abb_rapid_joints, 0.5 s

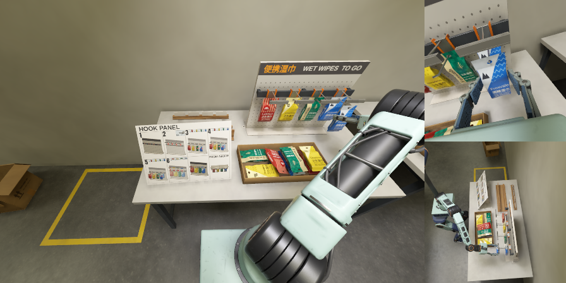R joints 50 57 -17 67 89 58 69, 585 -545 219, 86 0 -51, 0 -100 0, 68. Torso joints 321. Base. Camera -2 134 715, 66 -1 -75, -2 -100 0
MoveAbsJ [50.5,57.4,-17.5,67.4,88.6,58.0,68.7], vmax, fine, tool0;
g_MoveTo 68.5;
Set_torso [321.2];
Set_base [0.0,0.0,0.0];

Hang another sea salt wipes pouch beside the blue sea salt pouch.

MoveAbsJ [50.4,62.5,-13.8,60.4,92.4,56.0,68.0], vmax, fine, tool0;
g_MoveTo 67.6;
